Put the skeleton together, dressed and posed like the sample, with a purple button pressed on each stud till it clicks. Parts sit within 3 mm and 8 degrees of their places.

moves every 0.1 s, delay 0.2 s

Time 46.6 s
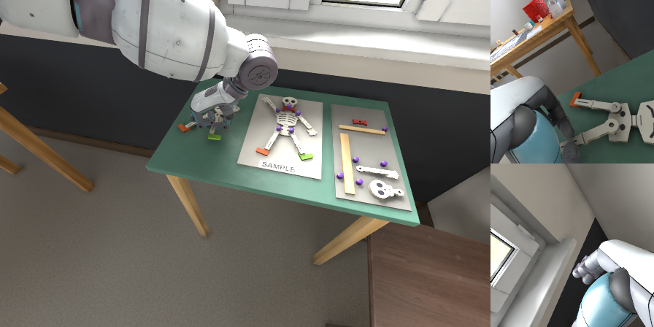C554 R637540342473549583594531512119t521486652i530630654m506630654e670510189 L477610362496600500600504497000t525457633i527429635m509444578e411512325

L499502498503500497500
L497504497505501494500
L497504497505501494500
L498504499
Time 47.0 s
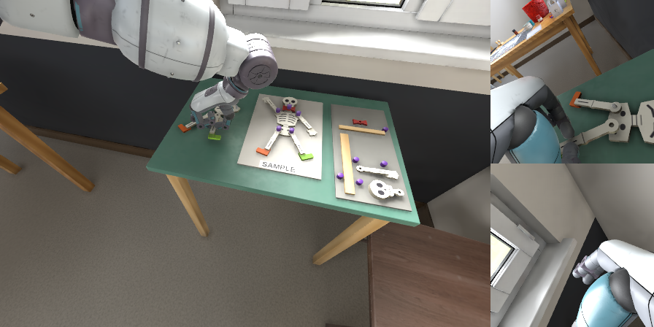C554 R637540342473549583594531512119t521486652i530630654m506630654e670510189 L477610362498600500600502497000t525457633i527429635m509444578e411512324

L500504500
L501504500
L501505500
L500506500
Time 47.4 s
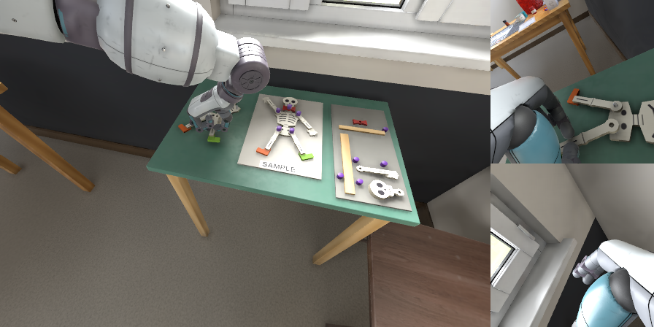C554 R637539342474549583594531512119t521486652i530630654m506630654e670510189 L477612362503600505600497496000t525457633i527429635m509444578e407513323

L499508500e501503501
L500507500e502501501
L500505500e503500501
hold
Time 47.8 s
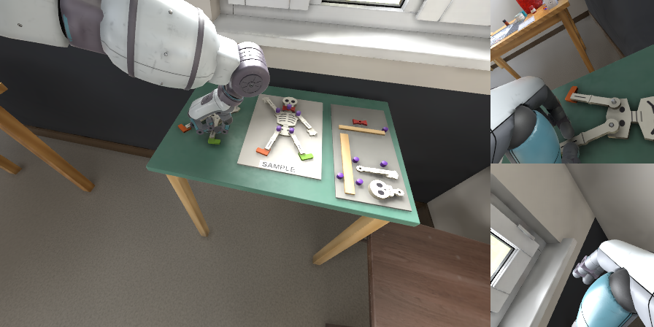C554 R637539342474549583594531512119t521486652i530630654m506630654e670510189 L477614362503600505600497496000t525457633i527429635m509444578e407514324

hold
hold
hold
Rm500499500
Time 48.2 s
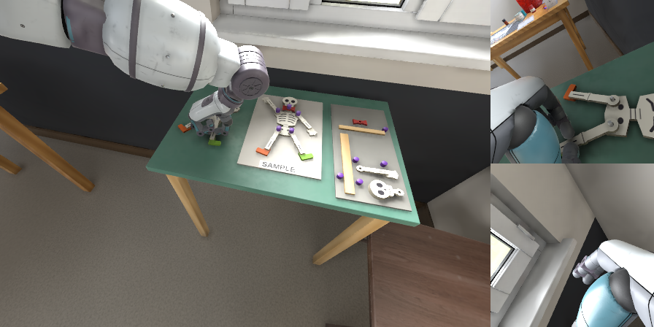C554 R637539342474549583594531512119t521486652i530630654m506630654e670510189 L477615362503600505600497496000t525457633i527429635m509444578e408514324

Ri497500500m500482500
Ri494500500m501443481
Ri493500499m502433457
Ri494500499m502447442
Rm502477456
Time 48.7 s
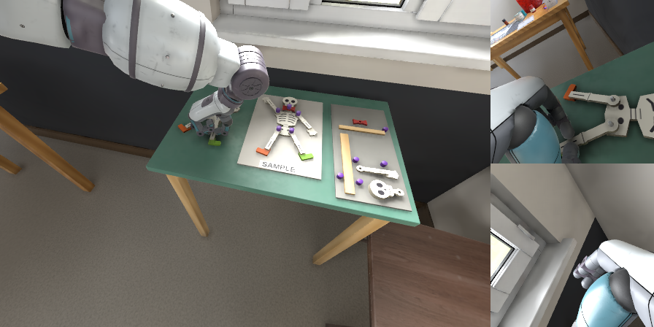C554 R637539342473549583594531512112t521486652i527629653m506608653e670510189 L477615362503600505600497496000t525457633i527429635m509444578e407514324

Ri499500500
Lt501494497i501505498
hold
hold
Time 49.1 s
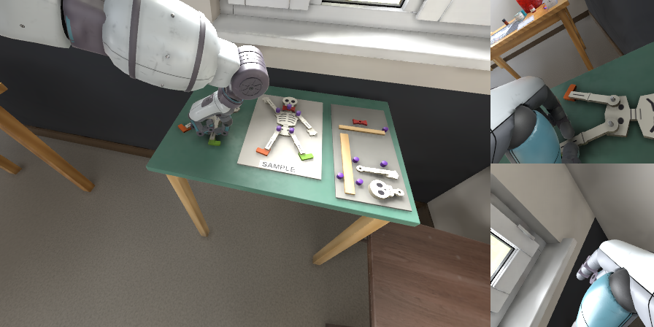C554 R637539342474549583594531512085t521486652i521629653m508555595e670510189 L476615362503600505600497496000t525457633i527429635m509444578e407514324

hold
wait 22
R498501500500500501500
R495503501499499502500
R491505502499497504500
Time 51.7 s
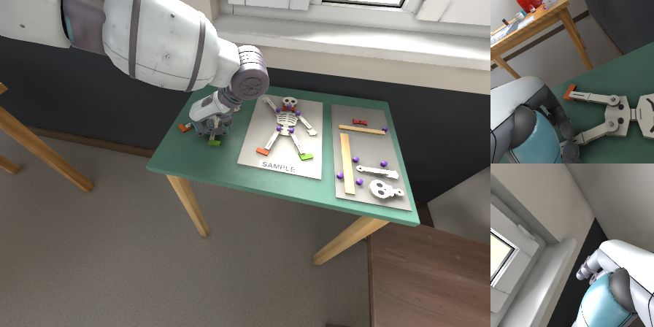C554 R637539342473549583594531512085t521486652i522629653m508554593e670510189 L476615362503600505600497496000t525457633i527429636m509444578e407514324

R486508502498495505500
R482510502498494507500
R477512502498493509500e501508506
R472512502497492511500e502510507
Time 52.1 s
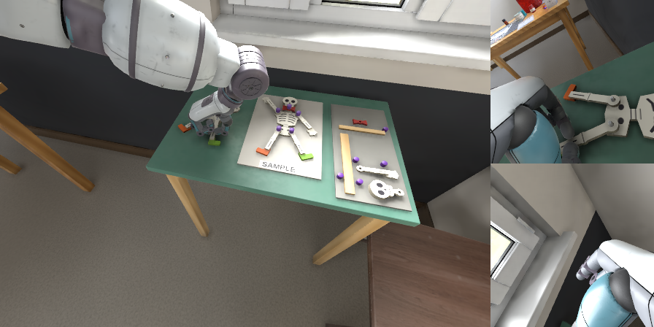C554 R635541343470549582593535514085t521486652i522629653m508554593e670511190 L476615362503600505600497496000t525457633i527429636m509444578e407514324

R467512502497491512500e503510507
R463512502497490514500e503508507
R459511501497489515500e503509509
R456508500497488517500e503510509
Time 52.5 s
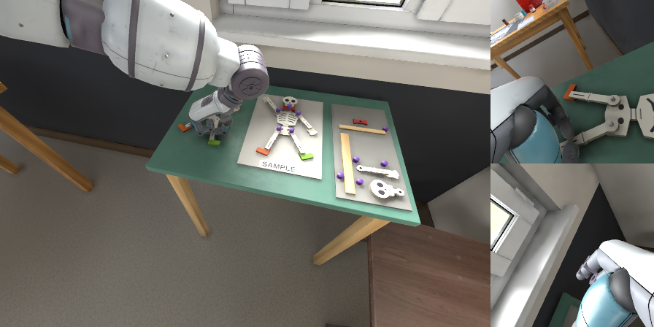C554 R622546343454546576584549522085t521486652i522629653m508554593e671514192 L476615361503600505600497496000t525457633i527429636m509444578e407514324

R453505499498487519500e502510510
R451502499498487521500e503513511
R450497498499488522500
R449492498499488523500
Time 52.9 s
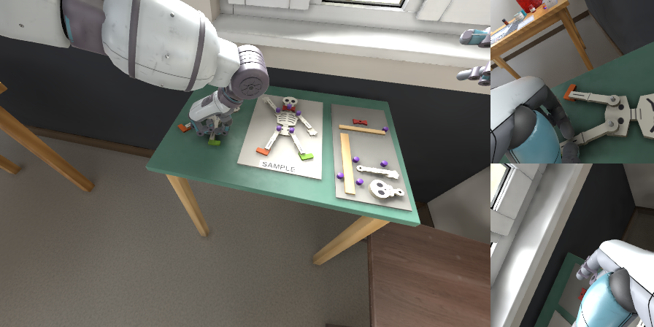C554 R604549343433535565567567532085t521486652i522629653m508554593e672518196 L476615362503600505600497496000t525457633i527429636m509444578e407514324

R450488497500488524500
R451483498500489526500
R455479498500491527500
R459475499500492527500
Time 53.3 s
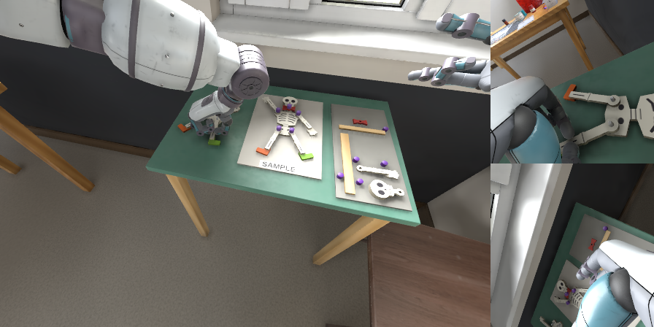C554 R585546342418516555542582539085t521486652i522629653m508554593e673523202 L476615362503600505600497496000t525457633i527429636m509444578e407514324

R464472501500494527500
R468470503500495528500
R473470506499497528500
R479472509498499527500
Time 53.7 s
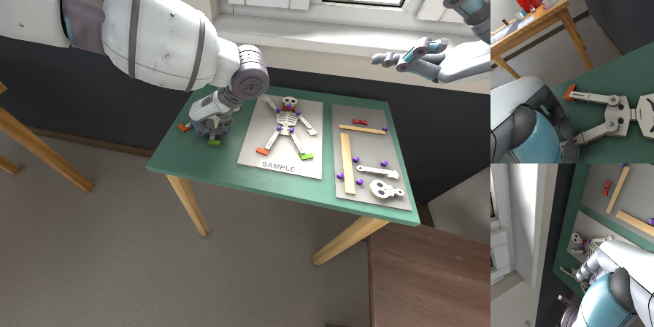C554 R566534341412480544501591542085t521486652i522629653m508554593e674527209 L476615362503600505600497496000t525457633i527429636m509444578e407514324

R484474511496501526500
R489477514495503525500e499511522
R492481516493505524500e498509522
R494486519492506522500e498507523
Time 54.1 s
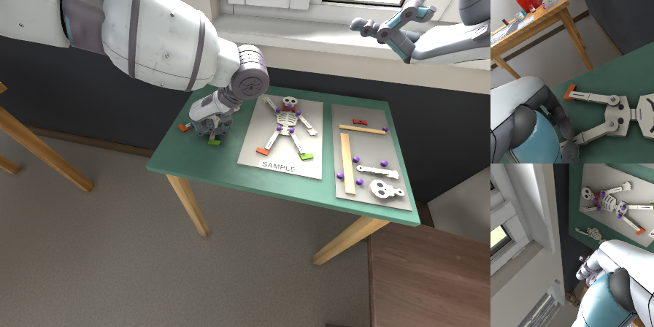C554 R557521345424451543467586539085t521486652i522629653m508554593e674533217 L476615362503600505600497496000t525457633i527429636m509444578e407514324

R496493520491506520500e497507523
R498498521489507518500e497507521
R499504522487508517500e496506522
R498509522486508515500e496507522
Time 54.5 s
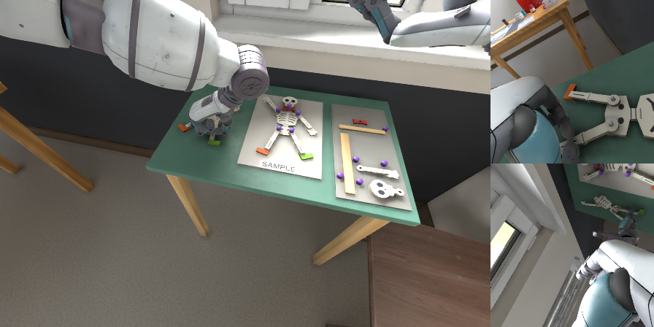C554 R555514352445436554445576534085t521486652i522629653m508554593e673536226 L476615361503600505600497496000t525457633i527429636m509444578e407514324

R498512520486507512500e496505520
R497517518485507510500e496505518
R496520515485506508500e495504518
R495523513485505506500e495503517
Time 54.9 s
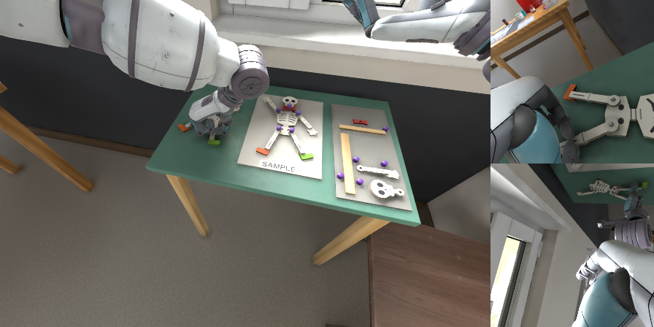C554 R556517361465438570433569527085t521486652i522629653m508554593e671539234 L477615362503600505600497496000t525457633i527429636m509444578e407514323

R494525511485505505500e495502517
R493524509485504503500e495501516
R492523506486503502500
R492524504487503501500
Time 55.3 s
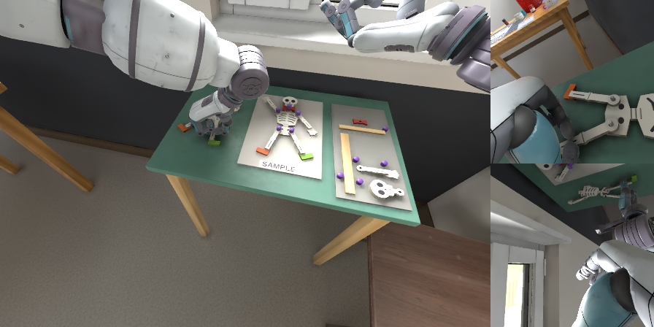C554 R555527368476451584428567519085t521486652i522629653m508554593e669540241 L476615361503600505600497496000t525457633i527429636m509444578e407514324

R492522503488502501500
R492520501489502501500
R494518500490501500500
R494516499491501500500
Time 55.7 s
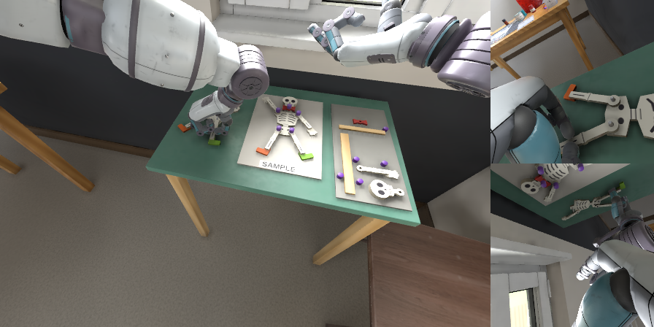C554 R552537370481466592427568510085t521486652i522629653m508554593e668541247 L476615362503600505600497496000t525457633i527429636m509444578e407514324

R496512500493500500500
R496509499495500500500
R498506500497500499500
hold
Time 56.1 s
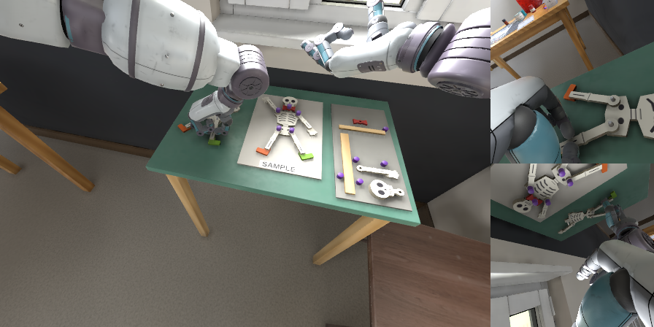C554 R550543370482476595427568503085t521486652i522629653m508554593e667540250 L476615362503600505600497496000t525457633i527429636m509444578e407514324

R500501500
hold
hold
hold
hold
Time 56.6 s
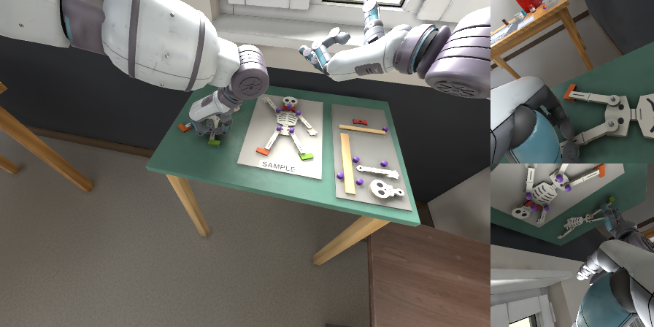C554 R549545370482480596428569501085t521486652i522629653m508554593e666540251 L476615362503600505600497496000t525457633i527429636m509444578e407514324

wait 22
Rt500503501i500497501 Lt501496499i501504498
Lt500499500i500501500
Rt500503501 Lt500501500i500499500
hold
Lt500502500i500498500
Lt500504500i499495500m500501505
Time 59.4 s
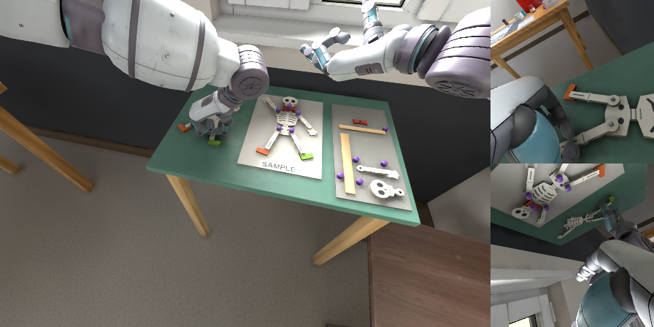C554 R549545370482480596428569501081t522489653i522627654m508554593e666540251 L476615362503600505600497496001t525457633i527429636m509444578e407514324

Lt500505500i499493500m500502509
Lt500503500m500501510
Lm500500509
hold
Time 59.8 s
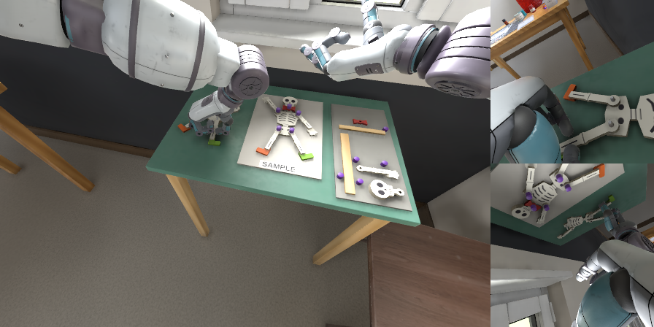C554 R549545370482480596428569501080t522490653i522627654m508554593e666540251 L476615362503600505600497496006t525461633i527424636m509445583e407514324

R501501498498500500500t500502500i500494501 L500497500m500500504
R503505493494501499500t500506500i500491501 L500487500
R507510488490501498500t500509500i500489500 L497477500500501501500
R511515482485501497500t499510500i499489500 L486472500500506503500
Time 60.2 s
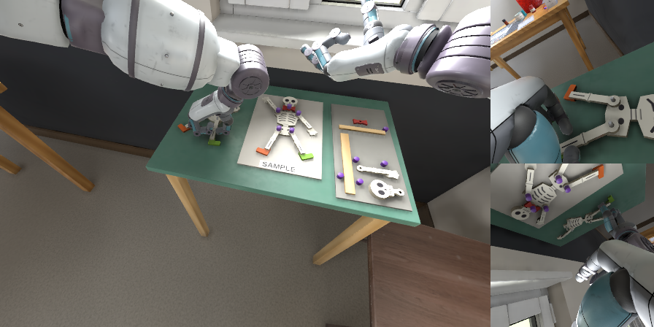C554 R549546369482481597428569499077t522491653i522623654m508554593e666540250 L476614361503600505600497496008t525462633i526421636m509446592e407514323

R514519478481501497500t499510500i499489500 L474475499500512505500e481478487
R515521476479501497500t500511500i500489499 L465483499500516507500e475478484
R514522476478501496500t500511499i500489492 L462489499500517508500e473481483
R514522476478501496500t500511495i501491490 L461490499501517508500e473485482
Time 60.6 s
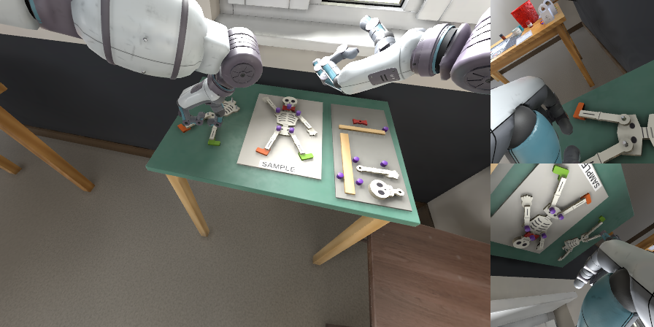C554 R554553362483503599430570486058t521503653i521609655m508554593e668536246 L469604361499600505599502485008t525462633i526421636m509446593e402507320

R514521477478501496500t501511488 L461485499502518508500e470481478
R515522477478501496500t500504494i501498495 L460483498503518508500
R515521477479501497500t500500497 L461482498503518508500
R515521478479501497500t501501497i500500499 L461483498503517508500e455503470
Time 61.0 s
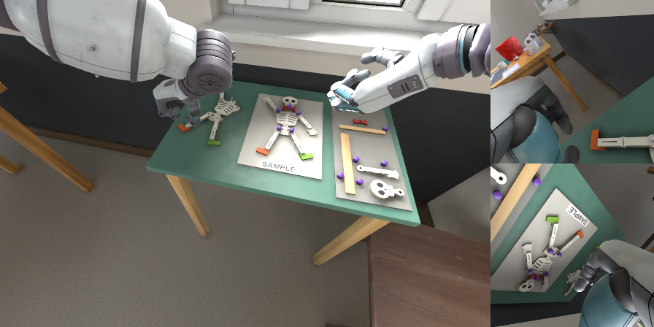C554 R560563352485532594433566467038t522518646i522598645m508554593e669533241 L454599361489599508592513462008t525462633i526421636m509446593e391500313

R515522479478501497500t499502496i500500499 L461483498504517507500e447516465
R514522479478501496500t501501497 L460484498504517507500e443524460
R514522479478502496500t500501498 L459483498505518507500e444527454
R515523479478502496500t501500499 L459484498505518506500e443533447
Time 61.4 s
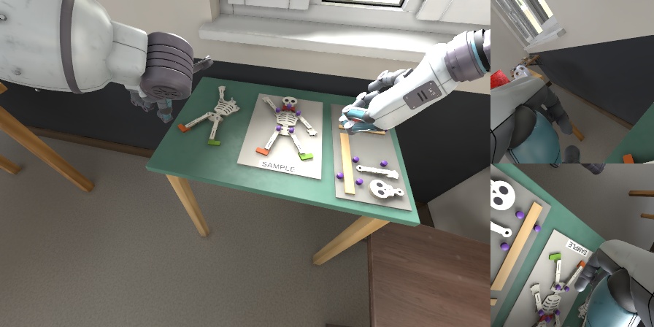C554 R566573343487557581435557450036t522519642i523597643m508554593e670533240 L438592361482597516578524442008t525462633i526421636m509446593e374500301

R515523479478502497500 L459483498506517506500e444535441
R515523480478501497500 L459483497506517506500e449532436
R515524480478501497500 L461484497507517505500e456530433
R515524480478501496500 L467487498506514504500e464528440
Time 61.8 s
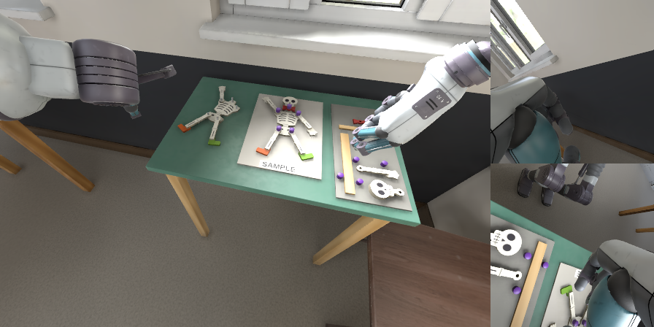C554 R572583333491578561436543436036t523519641i523597642m508554593e669533242 L422585361478594527559534427008t525462633i526421636m509446593e352511281

R515525480478501496500 L475491498504510502500
R515523481479501497500 L487495500503505501500
R515527480478502497500 L496500500
R516525481478502497500
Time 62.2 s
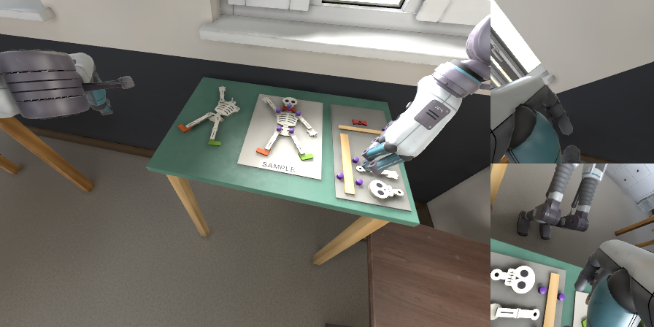C554 R578593324495593536437525427036t523519641i523597642m508554593e669535245 L410580360479591536544542420008t525462633i526421636m509446593e338522259

R514524482479501497500
R512519485483501498500
R508515488488501498500
R504507494494500499500
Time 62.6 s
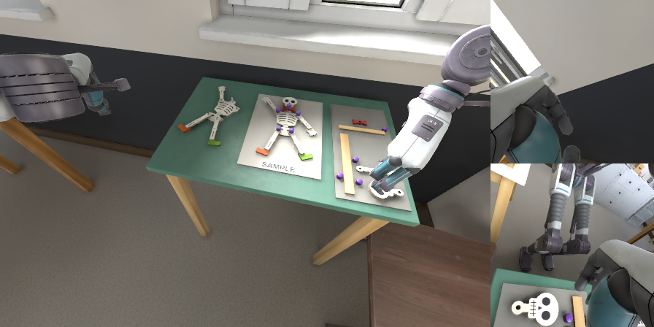C554 R583603315498600509436505423036t523519641i523597642m508554593e667538248 L410580360479590537544543421008t525462633i526421636m509446593e337523256

R501503498
hold
hold
R502508500499501499500
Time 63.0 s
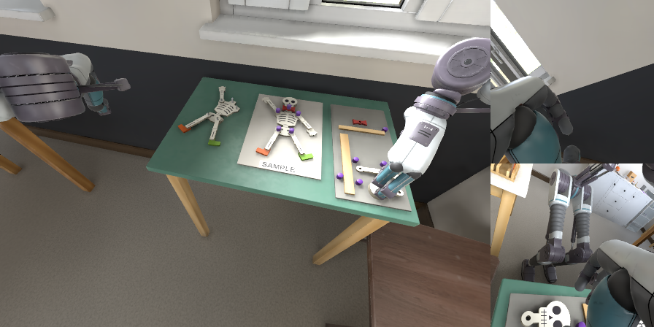C554 R585606312499600501436500423036t523519641i523597642m508554593e667539249 L410580360479590537544543421008t525462633i526421636m509446593e337523256

R503516501
R504521501
R504519501
R504513500
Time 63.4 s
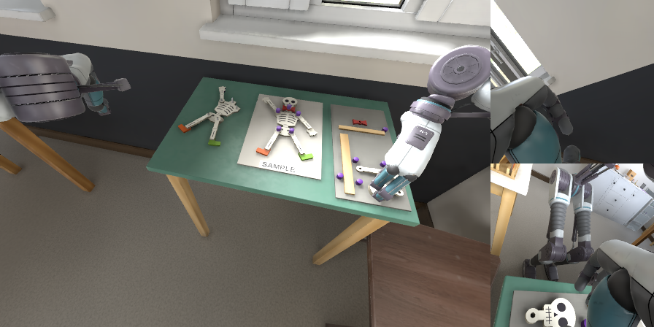C554 R586610312500600500435500424036t523519641i523597642m508554593e667540250 L410580360479590537544543421008t525462633i526421636m509446593e337523256

R503506500
R502505501
R501508500500500499500t501502497i501498497
R500508500t500502500i500498500m500500499
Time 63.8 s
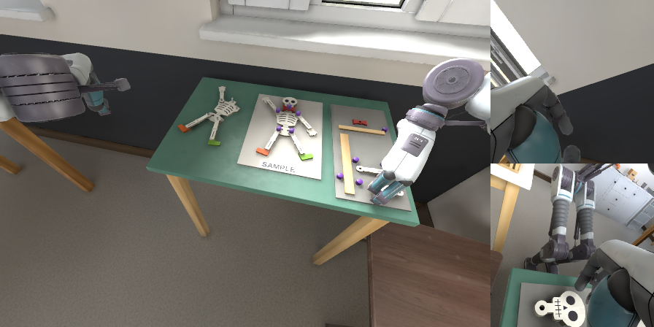C554 R587614312500600500435500424036t523519641i523597642m508554593e667542250 L410580360479590537544543421008t525462633i526421636m509446593e337523256

R500506500t500505499i500496499m500500497
Rt500501500i500499500m500500499
Rt500503499i500497499m500500499
Rt501504499i501495499m500500496
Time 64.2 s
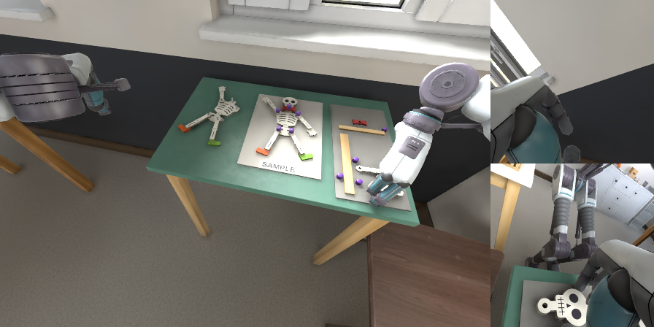C554 R587616313501600500435500424032t523522640i523595641m508554592e667543250 L410580360479590537544543421008t525462633i526421636m509446593e337523256

Rt501505499i501494499
Ri501496499
Rt500504499m500500496
Ri500497499
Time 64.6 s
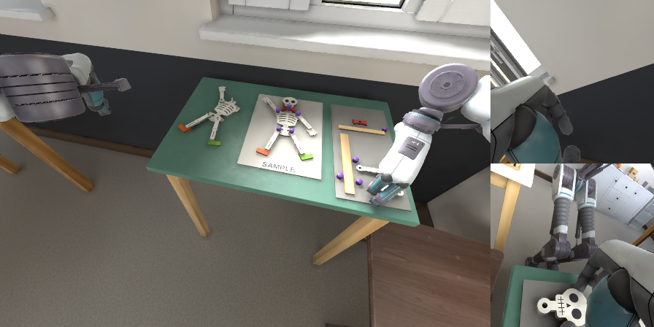C554 R587617312501600500435500424028t523524638i524592640m508554588e666543250 L410580360479590537544543421008t525462633i526421636m509446593e337523256

Rm500500496
Rt500503499i500497499m500500496
R500500501
R500496500i501497498m501500496
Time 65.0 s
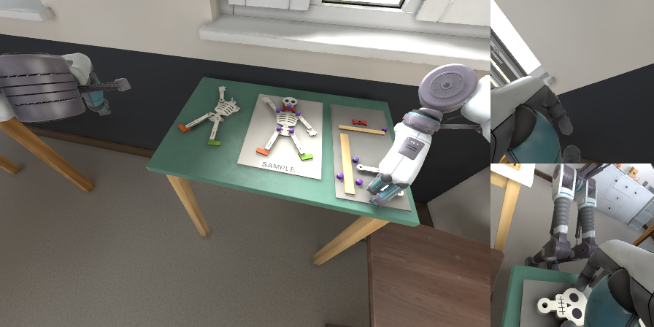C554 R587617312501600500435500424028t523525638i524591639m508554584e666543250 L410580360479590537544543421008t525462633i526421636m509446593e337523256

R500491500
R500487500m500501498
R495482506500503500500t501504498m500501499e500493503
R486477516500509500500e497492511
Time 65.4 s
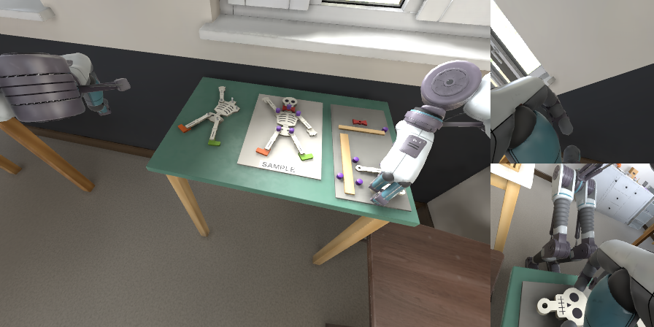C554 R587615312501600500435500424028t523525638i524591638m509555580e666542250 L410580360479590537544543421008t525462633i526421636m509446593e337523256

R477479527500515500500i500496499
R472488533500518501500
R470497535500520501500
R470501535500520500500
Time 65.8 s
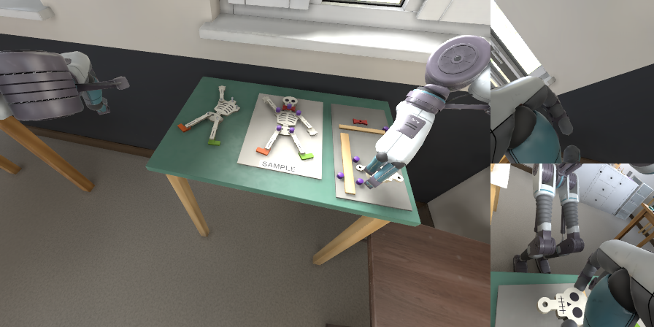C554 R581606320501600500425500434028t524525636i524592638m509556579e665539253 L410579360479590537544543421008t525462633i526421636m509446593e337523256

R470501535500520500500e489501523
R469500535501520501500
R469500535501521501500
R470501535501521501500
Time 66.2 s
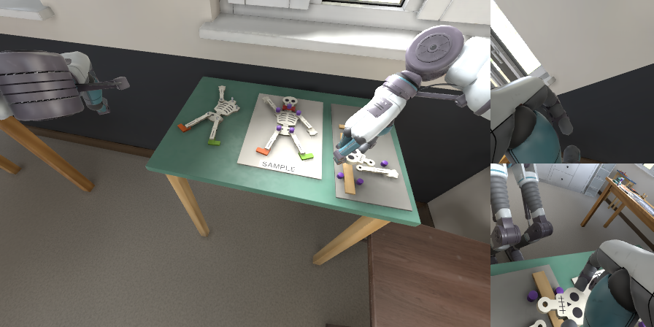C554 R569606334501600498410500456028t524525636i524592638m509556579e661541263 L410580360479590537544543421008t525462633i526421636m509446593e337523256

R470501535501520500500
R470501535501520500500e487498521
R469500535501520500500
R470500535502521501500
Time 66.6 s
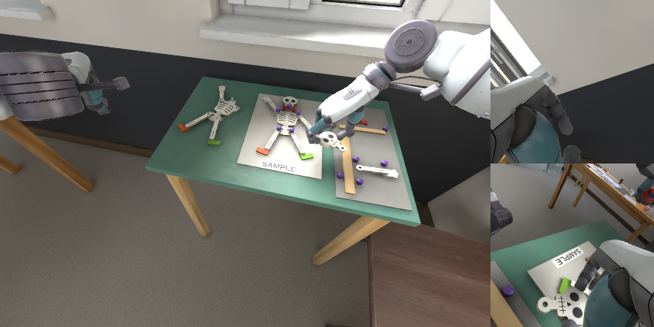C554 R557606348501600498401500483028t524525636i524592638m509556579e656542272 L410580360479590537544543421008t525462633i526421636m509446593e337523256

R470500535502520501500
R470500535501520501500e484498521
R470500536501520500500e482495523
R469501535501521500500e481494523
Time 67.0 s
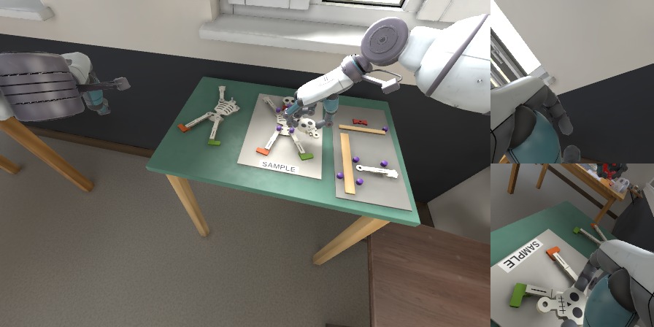C554 R545606362500600498401500511028t524525636i524592638m509556579e650541281 L410580360479590537544543421008t525462633i526421636m509446593e337523256

R469501535502521500500e479493524
R470500535502520500500e478492524
R470500535502520500500e476492525
R470501535501520500500e474493525
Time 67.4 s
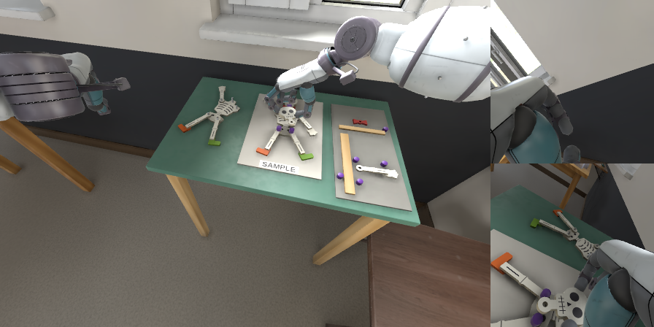C554 R533606376500600498408500538028t524525636i524592638m509556579e642539291 L410580360479590537544543421008t525462633i526421636m509446593e337523256

R469500536501521500500e470492526
R470500536501521500500e469492525
R470501535502520500500e466493526
R470501535502520500500
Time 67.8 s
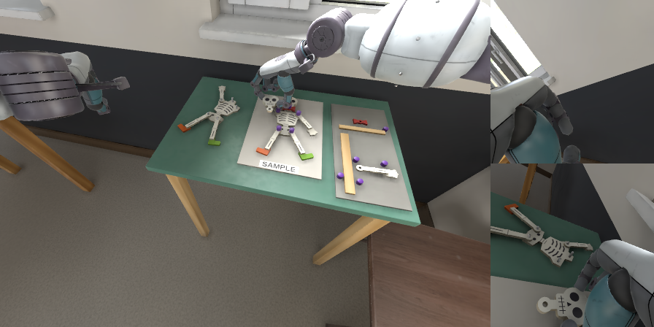C554 R521606390499600498422501562028t524525636i524592638m509556579e631536302 L410580360479590537544543421008t525462633i526421636m509446593e337523256

R469501535501520500500
R469501535501521500500
R473504532501518499500
R478508525502515499500e467501517
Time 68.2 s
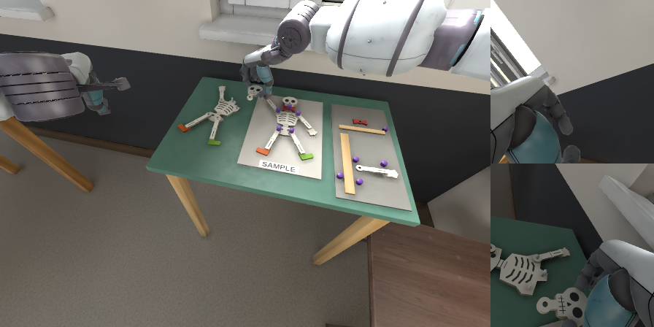C554 R509606404499600498442501581028t524525636i524592638m509556579e617534312 L410580360479590537544543421008t525462633i526421636m509446593e337523256

R486509516502510499500e479501510
R494506507
hold
hold
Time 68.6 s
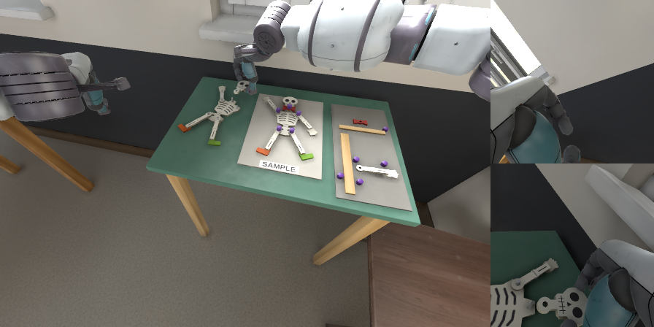C554 R502609412499600499458500591028t524525636i524592638m509556579e604534319 L410580360479590537544543421008t525462633i526421636m509446593e337523256

R500501500
R499501500
R496501499500500501500
R493501498
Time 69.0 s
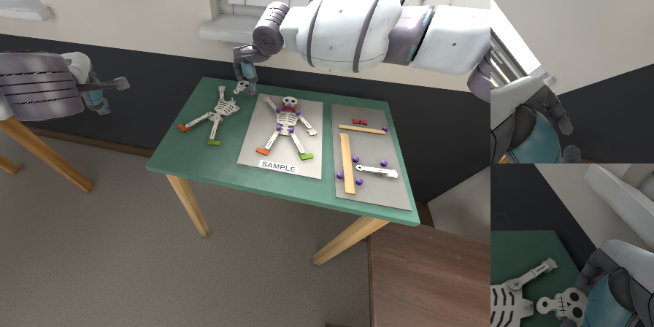C554 R502609413499600500458500591028t524525636i524592638m509556579e603534319 L410580360479590537544543421008t525462633i526421636m509446593e337523256

R491502498500499502500
R491502498
R494502499
hold
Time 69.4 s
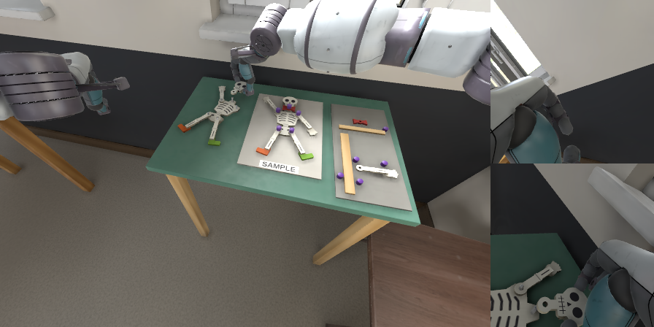C554 R499609412497600500457499590028t524525636i524592638m509556579e603535319 L410580360479590537544543421008t525462633i526421636m509446593e337523256

hold
hold
R501505500
R501510501
R501511501
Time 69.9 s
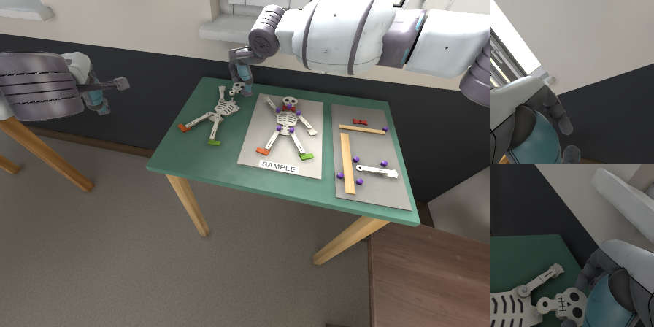C554 R498610412497600500457499590028t524525636i524592638m509556579e602536320 L410580360479590537544543421008t525462633i526421636m509446593e337523256

R500508500
R499508499
R500510499e499502500
R500511500
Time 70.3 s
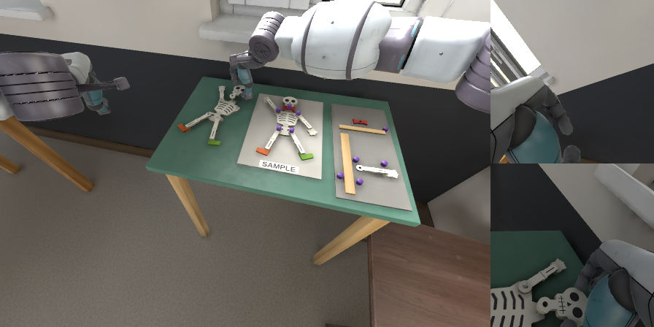C554 R498613412497600500457499590028t524525636i524592638m509556579e602538320 L410580360479590537544543421008t525462633i526421636m509446593e337523256

R500510501
R500508500
hold
hold
